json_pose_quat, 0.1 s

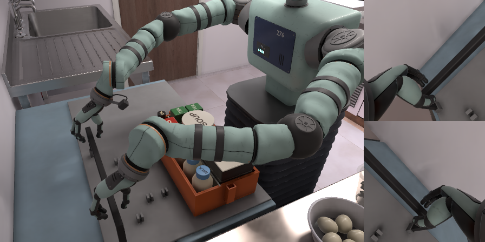R 697 -35 122, 1 0 -100, 100 1 1, 32, tips 13 17 105, 17 61 105, 4 62 105. L 695 245 122, 0 0 -100, -100 -1 0, 31, tips 13 -18 104, 18 -61 105, 3 -62 105. Base. Camera 723 665 649, -34 -73 -59, -91 42 0
{"right": {"position": [0.697, -0.035, 0.122], "rotation": [0.003, 0.702, 0.712, 0.002], "gripper": 0.032, "thumb": [0.013, 0.017, 0.105], "index": [0.017, 0.061, 0.105], "middle": [0.004, 0.062, 0.105]}, "left": {"position": [0.695, 0.245, 0.122], "rotation": [0.000, -0.711, 0.703, -0.002], "gripper": 0.031, "thumb": [0.013, -0.018, 0.104], "index": [0.018, -0.061, 0.105], "middle": [0.003, -0.062, 0.105]}, "base": [0.000, 0.000, 0.000]}

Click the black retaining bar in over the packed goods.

{"right": {"position": [0.697, -0.036, 0.121], "gripper": 0.028, "thumb": [0.013, 0.021, 0.105], "index": [0.017, 0.058, 0.105], "middle": [0.004, 0.059, 0.105]}, "left": {"position": [0.695, 0.245, 0.123], "gripper": 0.029, "thumb": [0.013, -0.020, 0.104], "index": [0.018, -0.059, 0.105], "middle": [0.003, -0.060, 0.105]}}
